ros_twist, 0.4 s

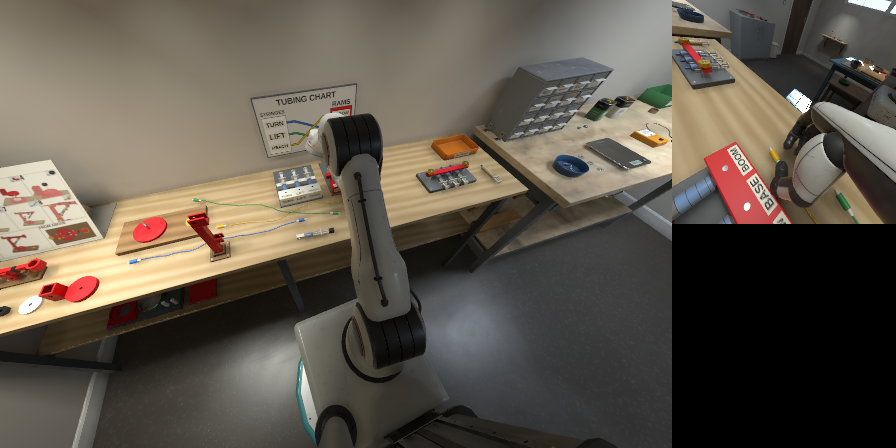R 600 -225 880, 11 -28 -95, -91 -41 1, 13, tips 24 43 155, 24 91 157, 9 62 105, -14 57 94, -30 55 85. Base. Camera 10 129 1589, 55 -22 -81, -37 -93 0

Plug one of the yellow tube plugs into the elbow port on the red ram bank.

twist: {linear: {x: -0.004, y: -0.031, z: -0.074}, angular: {x: 0.00, y: 0.01, z: 0.05}}
gripper: {position: 0.013}
thumb: {thumb_x: 0.000, thumb_y: 0.000, thumb_z: 0.000}
index: {index_x: 0.000, index_y: 0.000, index_z: 0.000}
middle: {middle_x: 0.000, middle_y: 0.000, middle_z: 0.000}
ring: {ring_x: 0.000, ring_y: 0.000, ring_z: 0.000}
little: {little_x: 0.000, little_y: 0.000, little_z: 0.000}
cmd_vel: {linear: {x: 0.000, y: 0.000}, angular: {z: 0.000}}
